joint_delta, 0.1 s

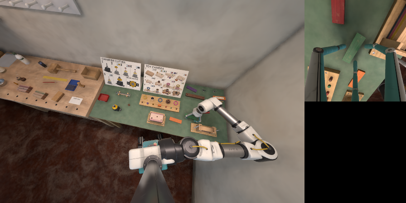R joints 85 104 -96 126 -96 79 52, 276 -429 887, 0 0 -100, -86 50 0, 70, tips 0 -42 200, 36 21 199, -36 21 199. Torso joints 359. Base. Head -8 66. Camera 61 -19 1862, 41 -5 -91, -13 -99 -1

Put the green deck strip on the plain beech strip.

R498498497499497495501498t500503500i498499500m502499500 B500500500
